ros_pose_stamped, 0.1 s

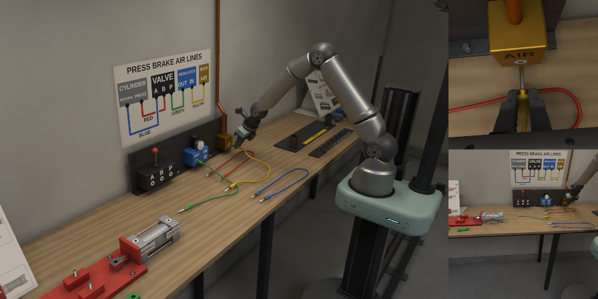R 48 -615 908, 0 -49 -87, -100 0 0, 13. Camera 1304 294 1598, -71 -56 -42, -62 78 2
pose: {position: {x: 0.0484, y: -0.6153, z: 0.9085}, orientation: {x: 0.685, y: -0.684, z: 0.178, w: 0.177}}
gripper: {position: 0.0129}

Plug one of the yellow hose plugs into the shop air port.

pose: {position: {x: 0.0489, y: -0.6239, z: 0.9064}, orientation: {x: 0.685, y: -0.684, z: 0.179, w: 0.178}}
gripper: {position: 0.0003}
